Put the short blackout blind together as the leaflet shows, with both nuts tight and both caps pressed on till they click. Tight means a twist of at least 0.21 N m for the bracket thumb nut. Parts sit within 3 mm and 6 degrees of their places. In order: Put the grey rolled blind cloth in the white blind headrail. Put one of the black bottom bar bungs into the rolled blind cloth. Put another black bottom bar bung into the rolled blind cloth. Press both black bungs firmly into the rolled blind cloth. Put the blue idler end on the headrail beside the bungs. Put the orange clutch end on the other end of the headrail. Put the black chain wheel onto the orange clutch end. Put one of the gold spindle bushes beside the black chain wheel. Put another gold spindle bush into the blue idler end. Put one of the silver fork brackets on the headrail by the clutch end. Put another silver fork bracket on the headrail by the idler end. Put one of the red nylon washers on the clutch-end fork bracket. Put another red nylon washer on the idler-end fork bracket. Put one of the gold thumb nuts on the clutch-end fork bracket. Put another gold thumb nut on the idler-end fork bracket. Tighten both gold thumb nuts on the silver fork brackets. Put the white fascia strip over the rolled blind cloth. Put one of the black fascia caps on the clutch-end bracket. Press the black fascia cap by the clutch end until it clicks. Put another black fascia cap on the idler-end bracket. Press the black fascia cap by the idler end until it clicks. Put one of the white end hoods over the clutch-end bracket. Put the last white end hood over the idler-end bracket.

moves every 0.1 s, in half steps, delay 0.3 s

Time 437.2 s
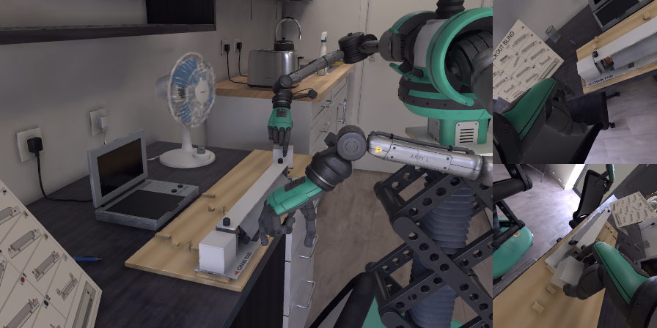C519 R529603573502600499492499400035t515512624i515577625m506545562r490543556l478541551e594527641 L515599421501600500600500490044t515494625i514414626m507456574r490460566l479461559e622559402

R500500490502460500500
R500500490500460500500e464500477
R500500492500460500500
R498498492500460500500
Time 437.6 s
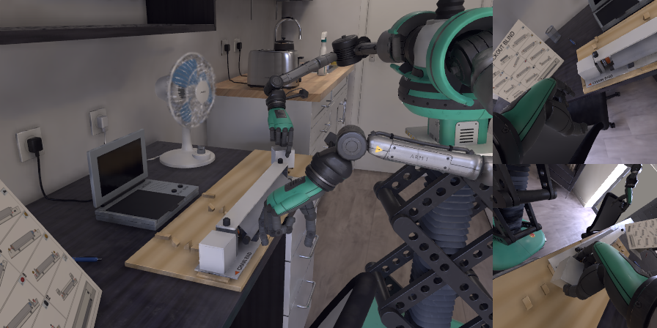C519 R528603571501600498522498402035t515512624i515577625m506545562r490543556l478541551e588529637 L515599421500600500600500490044t515494625i514414626m507456574r490460566l479461559e622559402

R498500490500460500500
R500500490500458500500
R500500490500458500500
R500500492500460500500t500513499
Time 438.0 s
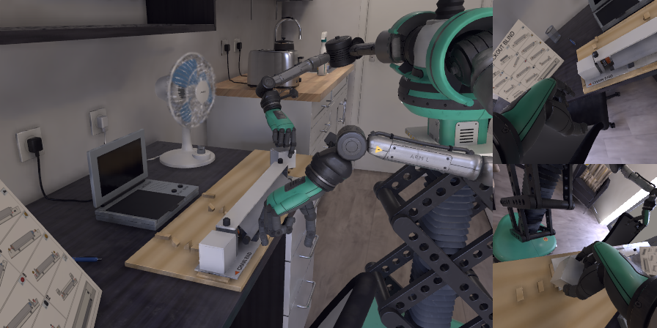C519 R528603570501600499549498413035t515512624i515577625m506545562r490543556l478541551e581530632 L515599421501600500600500490044t515494625i514414626m507456574r490460566l479461559e622559402

R500500492500460500500e471496471
R500500492500460500500e471494469
R498500490500460500500
R498500490500460500500
